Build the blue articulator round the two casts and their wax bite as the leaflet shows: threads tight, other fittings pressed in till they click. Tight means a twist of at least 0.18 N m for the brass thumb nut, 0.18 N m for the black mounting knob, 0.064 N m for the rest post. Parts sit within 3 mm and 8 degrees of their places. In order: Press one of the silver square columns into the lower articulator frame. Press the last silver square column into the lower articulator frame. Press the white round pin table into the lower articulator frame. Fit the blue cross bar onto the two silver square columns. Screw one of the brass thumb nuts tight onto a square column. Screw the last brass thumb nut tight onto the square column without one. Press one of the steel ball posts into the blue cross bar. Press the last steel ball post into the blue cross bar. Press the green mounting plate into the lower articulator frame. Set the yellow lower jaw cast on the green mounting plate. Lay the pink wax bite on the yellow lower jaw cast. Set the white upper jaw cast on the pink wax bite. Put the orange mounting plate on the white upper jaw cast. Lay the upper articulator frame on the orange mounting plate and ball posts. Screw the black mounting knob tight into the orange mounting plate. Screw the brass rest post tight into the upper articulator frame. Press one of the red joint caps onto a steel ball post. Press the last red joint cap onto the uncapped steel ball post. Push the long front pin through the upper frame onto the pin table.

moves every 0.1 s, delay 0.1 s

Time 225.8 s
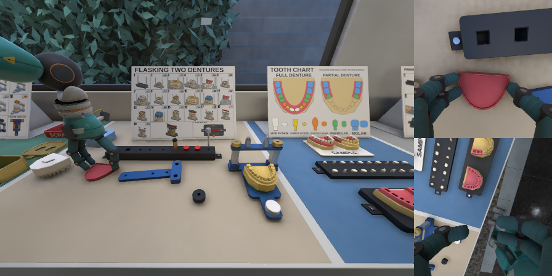C528 R588508286500600500537499407034t500473630i512525630m488525631e634452227 L422563331499600501599501486066t500543645i512458647m488462647e387478272 E500528

hold
Li500505499m500504499
Lt500494499i500505499m500505499
Lt500495499i500506499m500506499
Lt500494499i500506500m500506500
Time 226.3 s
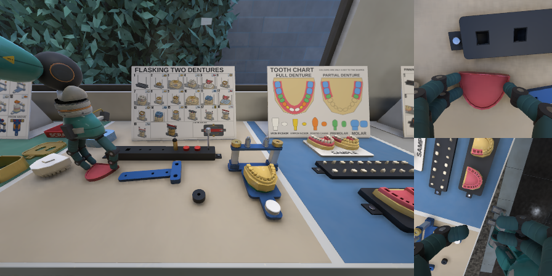C528 R588508286500600500537499407034t500473630i512525630m488525631e634452227 L422563331499600501599501486056t500536645i512462646m488464646e387478272 E500528

Lt500494500i500506500m500506500
Lt500493499i500506500m500506500
Lt500492499i500507500m500506499
Lt500491498m500507499
Lt500490498i500508499m500508499
L500502500
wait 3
L500489500
L500475500
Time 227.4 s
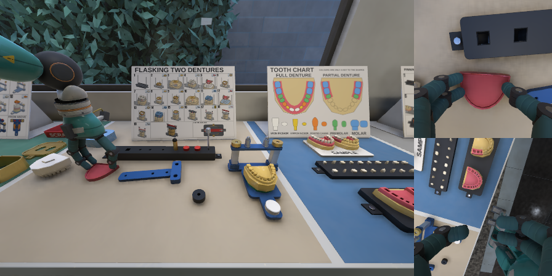C528 R588508286500600499537499407034t500473630i512525630m488525631e634452227 L422560331499600501599501486053t500535645i512464646m488466647e387477271 E500528

L500457501500500500500
L500447500
L500440500e496468495
L501438500
L510440499
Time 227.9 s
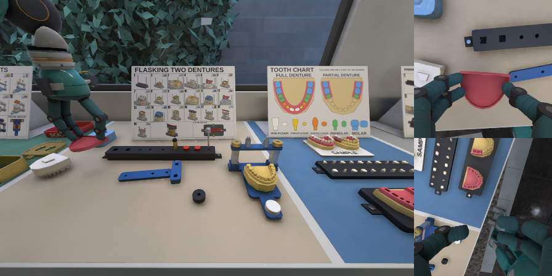C528 R588508286500600500537499407034t500473630i512525630m488525631e634452227 L422532331499600501599501486053t500535645i512464646m488466647e384462269 E500528

L522448498
L541468496
L557488494499499500500
L564499492499498501500
L565500492500497501500
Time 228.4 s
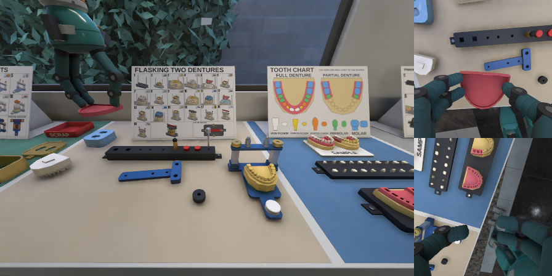C528 R588508286501600499537499407034t500473630i512525630m488525631e634452227 L449518328498600500599502488053t500535645i512464646m488466647e395456276 E500528

L565500492500497500500e539497522
L565500492499497499500e542497521
L564500493500497499500
L564501493500497500500
L565500493500497500500
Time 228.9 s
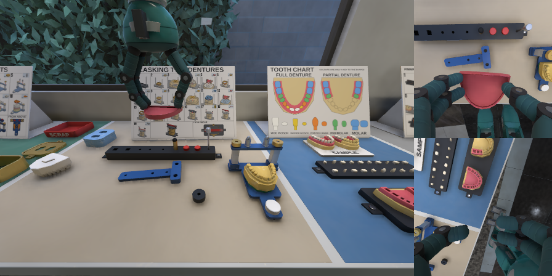C528 R588508286501600500537499407034t500473630i512525630m488525631e634452227 L485517324498600500600502494053t500535645i512464646m488466647e418455287 E500528

L565500492500497500500
L565500492500497499500
L564500493500497499500
L564502493501497499500
L561507493501498500500
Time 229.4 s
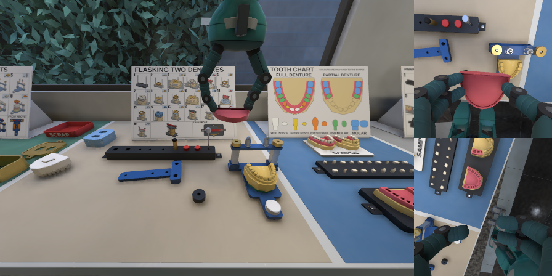C528 R588508286501600500537499407034t500473630i512525630m488525631e634452227 L520518320498600500600502500053t500535645i512464646m488466647e450457289 E500528

L546525494
L527545496500499499500
L511553499
L503548500
L500537500
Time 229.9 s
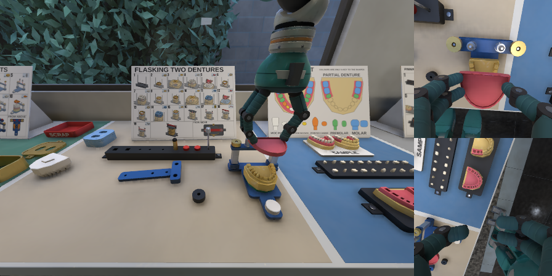C528 R588508286501600500537499407034t500473630i512525630m488525631e634452227 L530539319499600499600501501053t500535645i512464646m488466647e465470287 E500528

L500527500501500500500
L499515500
hold
L500500500
hold
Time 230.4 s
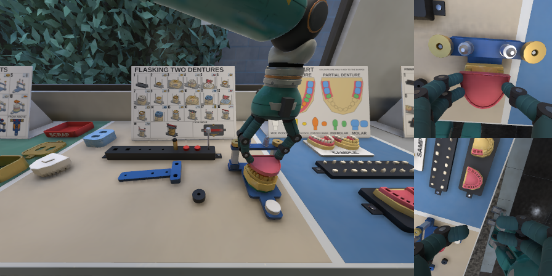C528 R588508286501600500537499407034t500473630i512525630m488525631e634452227 L530546319499600500600501501053t500535645i512464646m488466647e466474286 E500528

hold
L500502501499500500500
L500504502
L500505501499499499500
L500504500
L499503500
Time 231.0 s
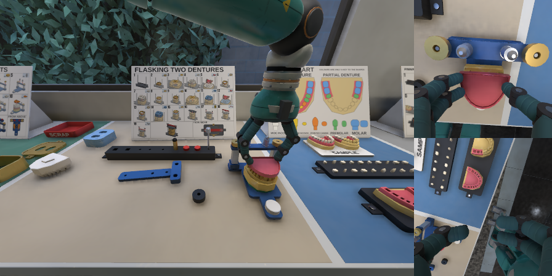C528 R588508286500600500537499407034t500473630i512525630m488525631e634452227 L530548319499600499600501502053t500535645i512464646m488466647e466475286 E500528

L500504500
L500504500
L500504500
hold
hold
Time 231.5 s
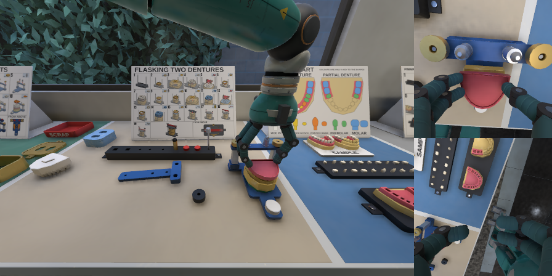C528 R588508286500600500537499407034t500473630i512525630m488525631e634452227 L530550319499600499600501502053t500535645i512464646m488466647e466476286 E500528

hold
Lt500491499i500507499m500507499
Lt500496500i500504500m500503500
Lt500502500i500499500m500498500
Lt500503500i500498500m500496500
Lt500504500m500495500
Lm500497500
Lt500501500
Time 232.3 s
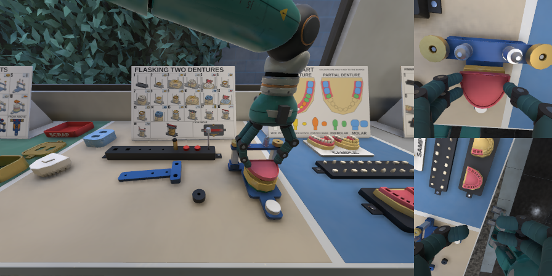C528 R588508286500600500537499407034t500473630i512525630m488525631e634452227 L530550319499600499600501502060t500539645i512462646m488462647e466476286 E500528

hold
L500492500t500508500i500491500m500492500
L500477500500501500500t500514500i500486500m500486500
L500460500m500487500
L500447500500502500500
L500439500500503500500i500497500
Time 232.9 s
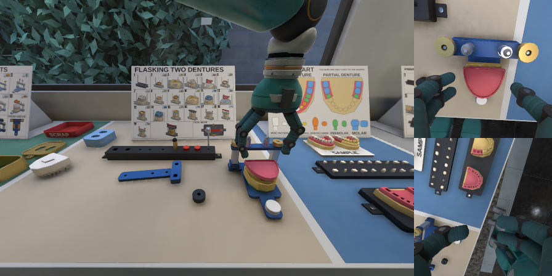C528 R588508286500600500537499407034t500473630i512525630m488525631e634452227 L530534319500600499600500500086t500552645i512450646m488449647e464467287 E500528

L500436500500503501500
L500436500500502501500
L500436500500502500500
L493437501500503500500
L482441501499503500500
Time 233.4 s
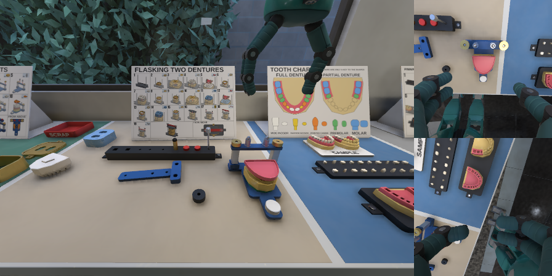C528 R588508286500600500537499407034t500473630i512525630m488525631e634452227 L530502319499600500600501496087t500553645i512448647m488448647e464448284 E500528

L466453503499503500500
L450469504500503500500
L440484505500502500500
L436494505500502500500
L436499504499503500500
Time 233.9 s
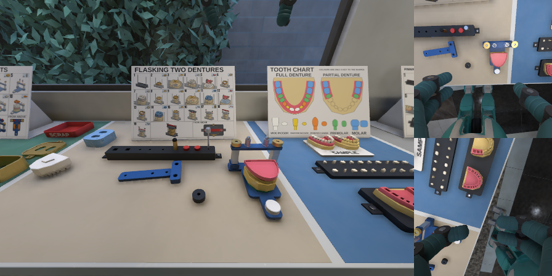C528 R588508286500600500537499407034t500473630i512525630m488525631e634452227 L502484321500600500600500491087t500553645i512448647m488448647e439441286 E500528

L436500504499503500500e444500493
L435500505500502501500e446500489
L435499505500502501500e449502487
L435502505499503500500e452505486
L435499505500503500500
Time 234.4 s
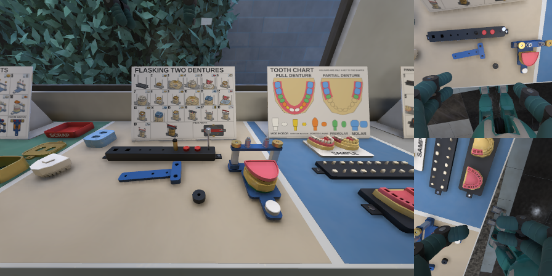C528 R588509286500600499537499407034t500473630i512525630m488525631e634452227 L471484324500600500599500486087t500553645i512448647m488448647e410442280 E500528

L436499504500503500500
L435500505
L435500506500502501500
L435500505500503501500
L436500505500503500500
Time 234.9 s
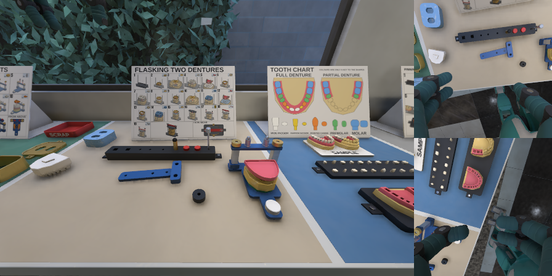C528 R588508286500600500537499407034t500473630i512525630m488525631e634452227 L432484326500600500598500481087t500553645i512448647m488448647e389445269 E500528

L436500505500502500500
L436502505500502501500e482501481
L436508505500503501500
L443520504501503500500
L455539503500502500500
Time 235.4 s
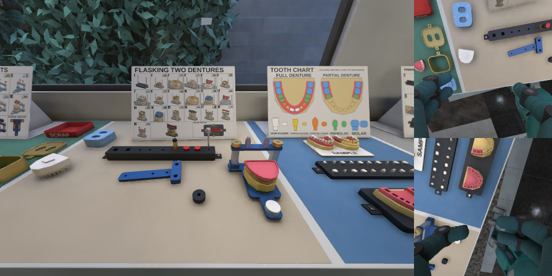C528 R588508286500600500537500407034t500473630i512525630m488525631e634452227 L401486328500600500597500476088t500553645i512448647m488448647e379448259 E500528

L470552503500502501500
L486560502501503501500
L496563500501503500500
L499564499500502500500
L500563499500502500500e497520500
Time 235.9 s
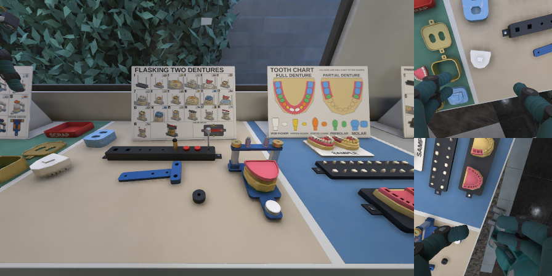C528 R588508286500600500537499407034t500473630i512525630m488525631e634452227 L390520329500600499596500471088t500553645i512448647m488448647e374460257 E500528

L501560500501502500500
L501551500501502500500
L501541500
L500527500500501500500
L500513500
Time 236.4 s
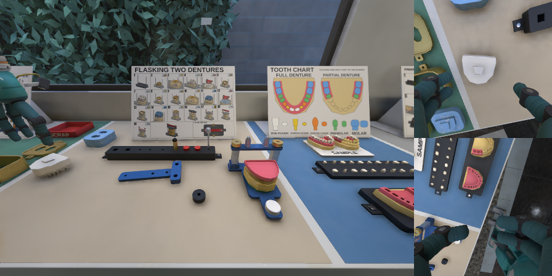C528 R588508286501600500537499407034t500473630i512525630m488525631e634452227 L390544329500600500595500468088t500553645i512448647m488448647e375469259 E500528

hold
hold
hold
L497511502
L495522504500501499500
L496529504
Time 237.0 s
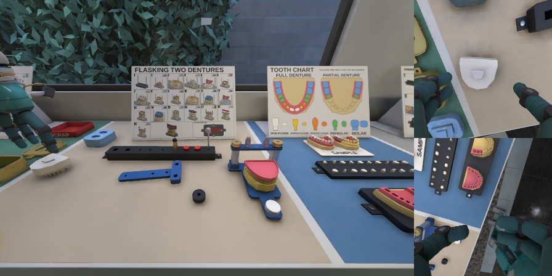C528 R588508286500600500537499407034t500473630i512525630m488525631e634452227 L389550330500600499595500467088t500553645i512448647m488448647e376472260 E500528

L497527503501500500500
L499522501
L500516500
L500509500
hold
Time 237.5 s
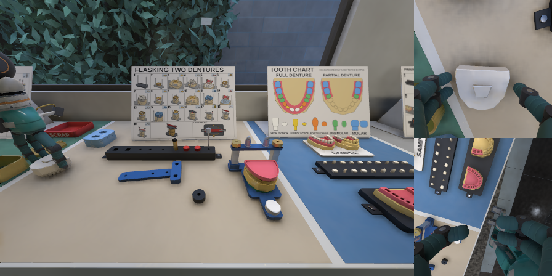C528 R588508286500600500537499407034t500473630i512525630m488525631e634452227 L388561331500600500595500467088t500553645i512448647m488448647e377478261 E500528

hold
Lt500494500i500504500m500504500
Lt500493500i500505500m500505500
Li500505500
Lt500498500i500505500m500505500
Li500505500m500505500
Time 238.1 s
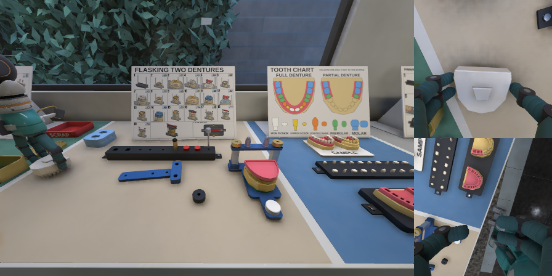C528 R588508286500600500537499407034t500473630i512525630m488525631e634452227 L388561331500600500595500467076t500546645i512454647m488453647e377478261 E500528

Lt500499500i500505500m500505500
Lt500498500i500505500m500505500
Lt500497500i500499500m500505500
Lt500495500i500499500m500505500
Lt500495500i500498500m500505500
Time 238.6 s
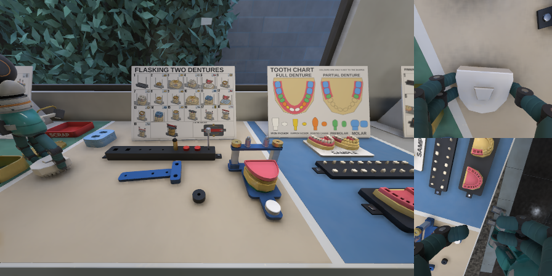C528 R588508286500600500537499407034t500473630i512525630m488525631e634452227 L388561331500600500595500467068t500544645i512456647m488460647e377478261 E500528

Lt500499500i500501500m500501500
Lt500491499i500508499m500507499
Lt500482498i500515499m500514498
Lt500476496i500519498m500519497
hold
Lt500475494i500519497m500521496
hold
L500498500
L500487500
L500473500
L500457500500499500500
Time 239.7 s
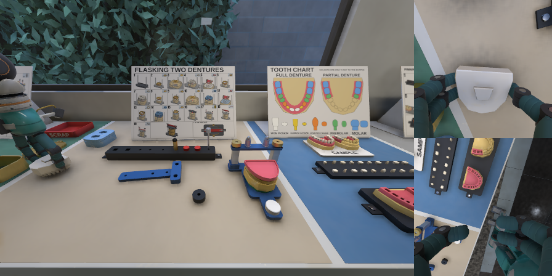C528 R588508286501600500537499407034t500473630i512525630m488525631e634452227 L388557331500600500595500467064t500541645i512459646m488462646e376475260 E500528

L501446500500498500500
L506439500500497500500
L514440499499497500500e501472499
L530450497499496500500
L547463495500496500500
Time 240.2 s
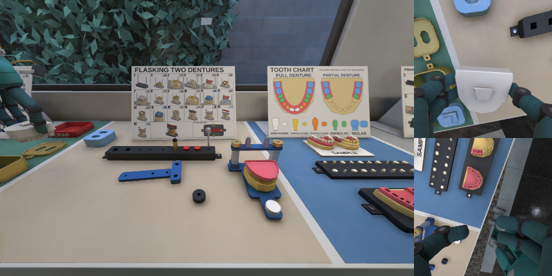C528 R588508286501600500537499407034t500473630i512525630m488525631e635452227 L392528331500600501596500472064t500541645i512459646m488462646e375461258 E500528

L558480494500497500500
L563491494499497499500
L565498493499496499500
L565499493500496500500
L565500493500496500500e526498524
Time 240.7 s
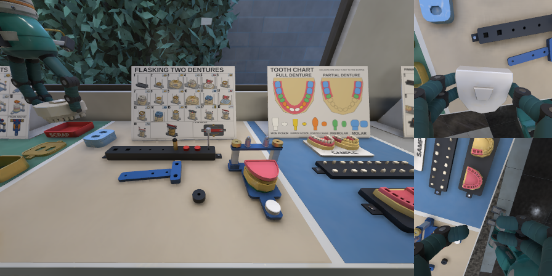C528 R588508286501600499537499407034t500473630i512525630m488525631e634452227 L428520327500600501598501479064t500541645i512459646m488462646e383460267 E500528

L565499493499496499500
L566499493499497499500
L565500493500497500500
L565499494500496500500
L565500493500496500500
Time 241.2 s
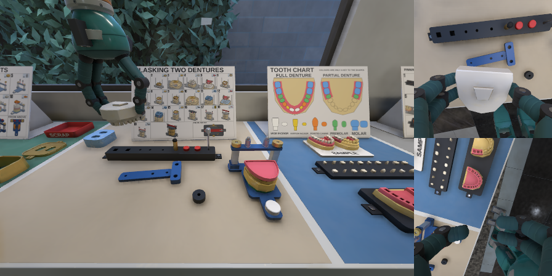C528 R588509286501600499537499407034t500473630i512525630m488525631e634452227 L460520324500600501599500485064t500541645i512459646m488462646e403460281 E500528

L565500493500496500500
L564499493500496500500
L565499493500497499500
L565500493501497499500e555498510
L565501494501496500500e558498506
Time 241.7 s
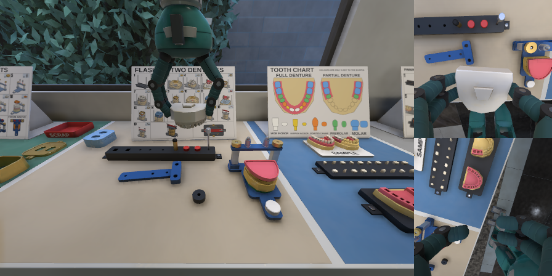C528 R588509286501600499537499407034t500473630i512525630m488525631e634452227 L499520320500600501600500493064t500541645i512459646m488462646e431461290 E500528

L563503494500496500500e559501501
L560513493500497499500
L553525494501497499500
L536537496501497500500
L520541498501497500500
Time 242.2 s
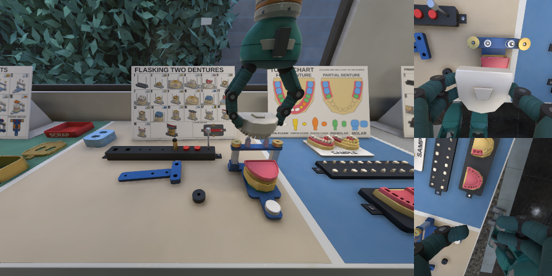C528 R588508286501600500537499407034t500473630i512525630m488525631e634452227 L527528317500600501600500499064t500541645i512459646m488462646e460466288 E500528

L508536500
L502526500500499499500
L499513500
hold
L500500500
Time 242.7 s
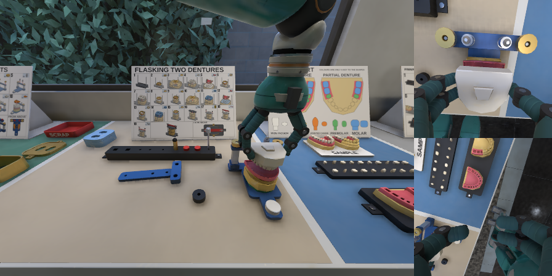C528 R588508286500600500537499407034t500473630i512525630m488525631e634452227 L531542316500600501600500502064t500541645i512459646m488462646e463473287 E500528

hold
hold
L500502501
L500504501500500499500
L500505501
L500504501
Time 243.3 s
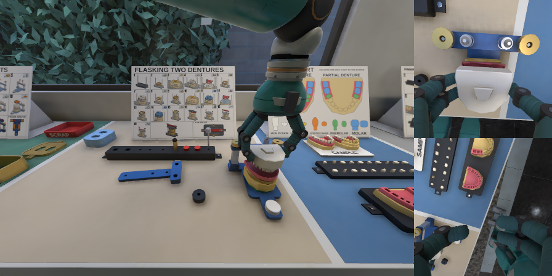C528 R588508286500600500537499407034t500473630i512525630m488525631e634452227 L531544317501600501600499502064t500541645i512459646m488462646e463474287 E500528

L500505500
L500505500
L500505500
L500504500
L500503500
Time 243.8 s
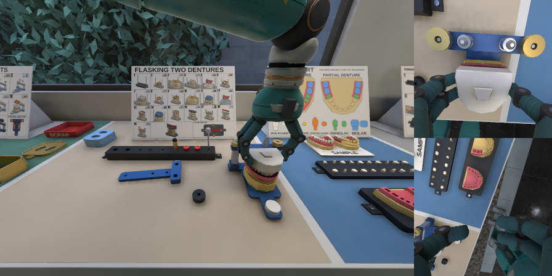C528 R588508286500600500537499407034t500473630i512525630m488525631e634452227 L531547317501600501600499502064t500541645i512459646m488462646e463476287 E500528

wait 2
Lt500487499i500510500m500511499
L500501500500500499500t500499500i500500501m500500501
Lt500501500i500499500m500499500
Lt500502500i500498500m500498500
Lt500503500i500497500m500497500
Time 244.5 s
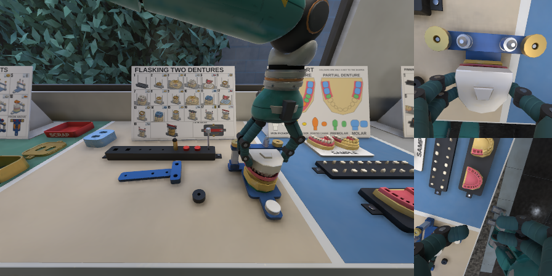C528 R588508286500600499537499407034t500473630i512525630m488525631e634452227 L531547317501600501600499502068t500543645i512457647m488460647e463476287 E500528

Lt500503500i500497500m500497500
hold
Li500500499m500497500
L500494500
L500485500
L500476500t500499500i500501500m500500499
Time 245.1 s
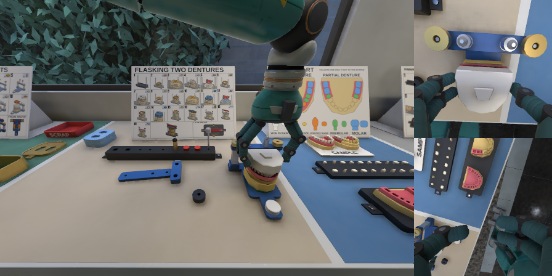C528 R588508286500600500537499407034t500473630i512525630m488525631e634452227 L531545317502600501600498502074t500546645i512455646m488456647e462474287 E500528

L499469500t500493500i500505500m500505499
L499466500500500501500t500496501i500504501m500503500
L500469500499500501500t500493500i500506500m500505500
L501478500t500486498i500512499m500511499
L500490500t500500499i500501500m500501500
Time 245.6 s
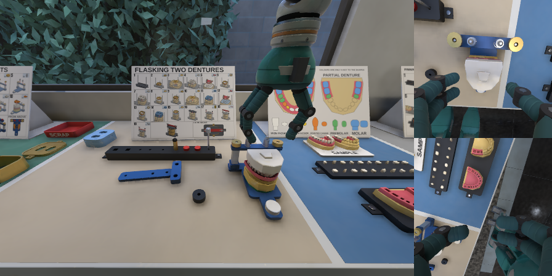C528 R588508286500600500537499407034t500473630i512525630m488525631e635452227 L531529317501600501600499502062t500540646i512461646m488460646e462466287 E500528

Lt500504500
hold
Li500497500
B500501500
B501504502
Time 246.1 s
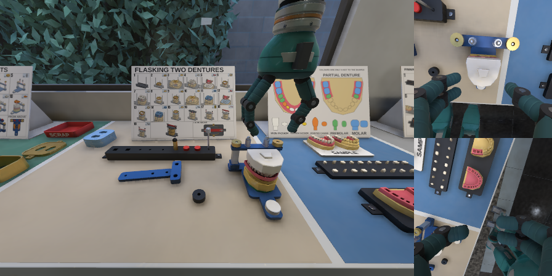C528 R588508286500600500537499407034t500473630i512525630m488525631e634452227 L530528317501600500600499502063t500540645i512460646m488461646e462465287 E500528

B502509504
B504514506
B505519508
B506523509
B507527511
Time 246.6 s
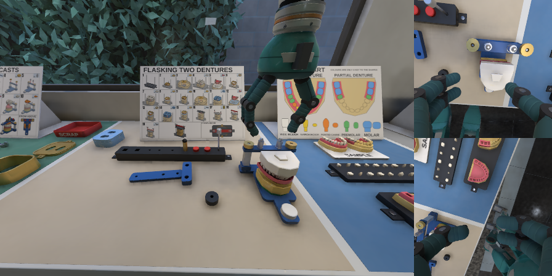C528 R584507285500600500539499408034t500473630i512525630m488525631e632451227 L527527315501600500600499504063t500541645i512460646m488460646e458464284 E500528

B507529512
B508532514
B508535514
B509537515
B509537515
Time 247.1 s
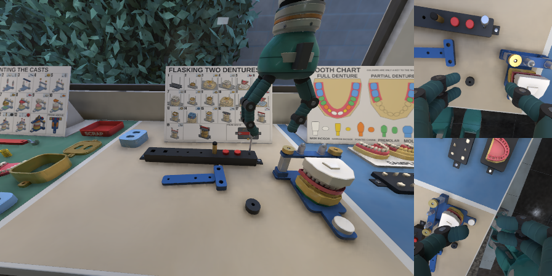C528 R583505288500600500539499408034t500473630i512525630m488525631e633449229 L525525318501600500600499504063t500541645i512460646m488460646e460462287 E500528

B509537516
B509537516
B509536515
B509535514
B508533514
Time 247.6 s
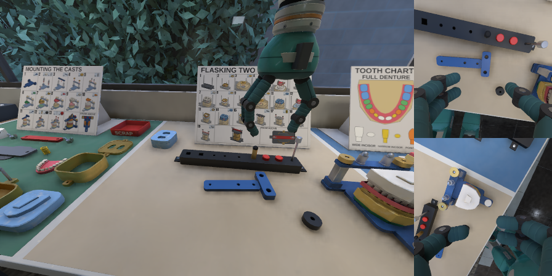C528 R582508286501600500538499408034t500473630i512525630m488525631e630452229 L524528317501600500600499504063t500541645i512460646m488460646e456465286 E500528

B507530513
B507527511
B506523509
B505519508
B504514506
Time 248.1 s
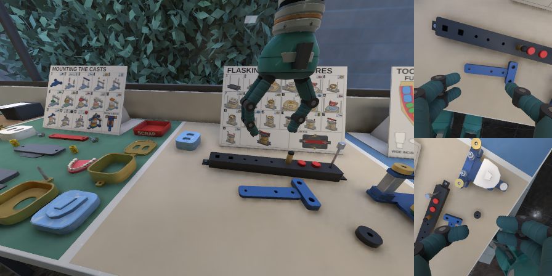C528 R586505284501600499539499408034t500473630i512525630m488525631e634449226 L528525314501600500600499504063t500541645i512460646m488460646e460462283 E500528

B503510504
B501505502
B501503502
B502505502
B504509504
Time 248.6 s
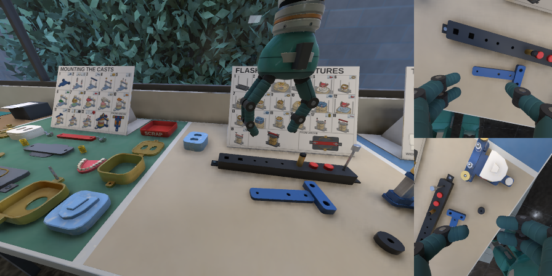C528 R589508282500600500536500407034t500473630i512525630m488525631e635452223 L532527314501600500600499501063t500541645i512460646m488460646e463465285 E500528

B507514507
B509520509
B511524511
B513528512
B514531514
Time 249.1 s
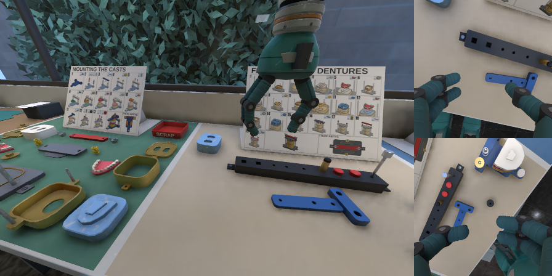C528 R585504287500600500538500408034t500473630i512525630m488525631e632448230 L527523318501600500600499503063t500541645i512460646m488460646e459461287 E500528

B515533515
B516535516
B517537517
B517538517
B517537517
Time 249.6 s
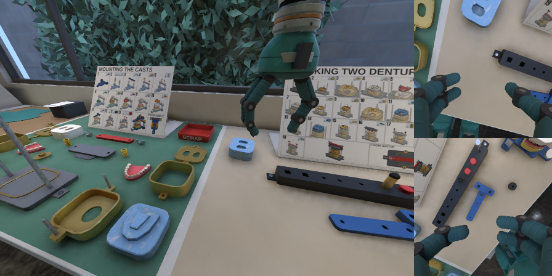C528 R588503288500600500539499408034t500473630i512525630m488525631e636447230 L530523317501600500600499504063t500541645i512460646m488460646e462460286 E500528

B516536516
B515534516
B515532515
B514530514
B512527512
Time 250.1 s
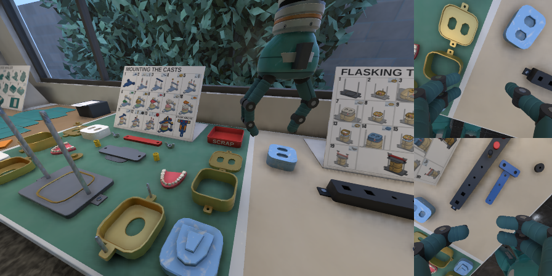C528 R584506283501600500538499407034t500473630i512525630m488525631e632450225 L527525314501600500600499503063t500541645i512460646m488460646e458463284 E500528

B510522510
B508517508
B506513506
B504508504
B502504502
